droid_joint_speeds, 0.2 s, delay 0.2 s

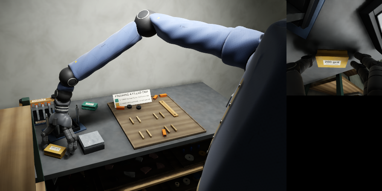R joints 94 17 -128 77 -36 28 -35, 860 7 875, -12 39 -91, -97 -24 3, 109, tips 0 -65 176, 15 69 177, -15 63 178. Torso joints 817. Camera 97 611 1654, 41 -78 -46, -87 -49 5

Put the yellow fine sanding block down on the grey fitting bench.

[0.12, 0.11, 0.13, 0.12, -0.19, 0.02, -0.03, 0.32, 0.000, 0.000, 0.000, 0.000, 0.031, -0.003, 0.000, 0.000, 0.000, 0.000]
